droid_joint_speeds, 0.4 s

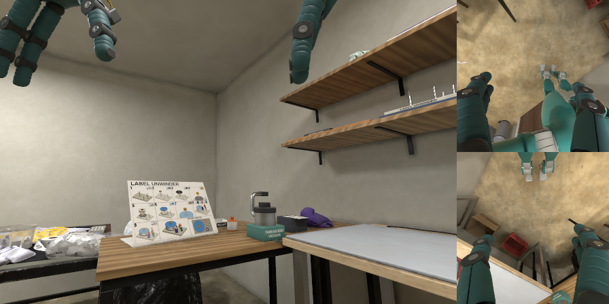R joints 120 48 -51 101 117 -114 0, 363 -58 1198, 1 0 -100, 0 100 0, 126, tips 0 -75 146, 12 74 147, -12 74 147. L joints 127 89 -63 110 -52 116 -30, 335 280 1233, 1 0 -100, 0 -100 0, 126, tips 0 75 145, 12 -74 147, -12 -74 147. Torso joints 456. Base. Head 17 -10. Camera 187 25 1088, 94 29 17, 30 -95 0

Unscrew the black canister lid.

[-0.08, -0.04, 0.07, -0.03, -0.03, -0.06, 0.00, 0.00, 0.000, 0.000, 0.000, 0.000, 0.000, 0.000, 0.000, 0.000, 0.000, -0.07, -0.02, 0.06, -0.01, -0.02, 0.01, 0.00, 0.00, 0.000, 0.000, 0.000, 0.000, 0.000, 0.000, 0.000, 0.000, 0.000, 0.002, 0.000, 0.000, 0.000, 0.00, 0.00]
